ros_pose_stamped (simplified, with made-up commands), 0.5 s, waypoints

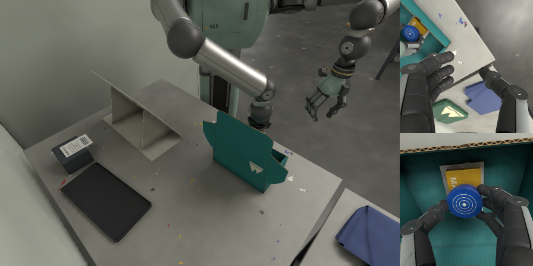R 452 83 859, 1 -1 -100, 69 73 0, 52, tips 0 -37 145, 23 25 147, 0 32 146, -23 20 146. L 433 309 1056, 9 -8 -99, -3 100 -8, 40, tips 0 30 145, 23 -28 146, 0 -28 146, -23 -28 146. Base. Camera 1036 -111 1583, -71 -1 -71, 1 100 -3
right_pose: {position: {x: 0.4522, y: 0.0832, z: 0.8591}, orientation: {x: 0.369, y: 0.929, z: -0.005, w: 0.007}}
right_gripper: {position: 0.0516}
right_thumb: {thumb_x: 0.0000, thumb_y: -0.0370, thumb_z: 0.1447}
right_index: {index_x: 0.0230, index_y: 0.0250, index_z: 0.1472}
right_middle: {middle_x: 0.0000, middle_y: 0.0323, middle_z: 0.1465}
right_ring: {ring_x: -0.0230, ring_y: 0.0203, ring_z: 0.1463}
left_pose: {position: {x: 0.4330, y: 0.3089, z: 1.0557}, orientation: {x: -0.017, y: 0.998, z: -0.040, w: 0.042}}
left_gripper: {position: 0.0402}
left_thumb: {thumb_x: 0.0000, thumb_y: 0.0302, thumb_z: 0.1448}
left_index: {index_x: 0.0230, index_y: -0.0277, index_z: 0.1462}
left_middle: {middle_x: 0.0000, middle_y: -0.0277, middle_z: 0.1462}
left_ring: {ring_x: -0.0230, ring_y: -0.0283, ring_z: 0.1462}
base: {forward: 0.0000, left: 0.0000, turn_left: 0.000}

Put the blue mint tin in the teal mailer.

right_pose: {position: {x: 0.4522, y: 0.0835, z: 0.8541}, orientation: {x: 0.369, y: 0.929, z: -0.005, w: 0.006}}
right_gripper: {position: 0.0371}
right_thumb: {thumb_x: 0.0000, thumb_y: -0.0213, thumb_z: 0.1417}
right_index: {index_x: 0.0230, index_y: 0.0148, index_z: 0.1448}
right_middle: {middle_x: 0.0000, middle_y: 0.0248, middle_z: 0.1454}
right_ring: {ring_x: -0.0230, ring_y: 0.0140, ring_z: 0.1444}
left_gripper: {position: 0.0405}
left_thumb: {thumb_x: 0.0000, thumb_y: 0.0300, thumb_z: 0.1444}
left_index: {index_x: 0.0230, index_y: -0.0278, index_z: 0.1462}
left_middle: {middle_x: 0.0000, middle_y: -0.0283, middle_z: 0.1459}
left_ring: {ring_x: -0.0230, ring_y: -0.0284, ring_z: 0.1461}
base: {forward: 0.0001, left: -0.0001, turn_left: 0.000}
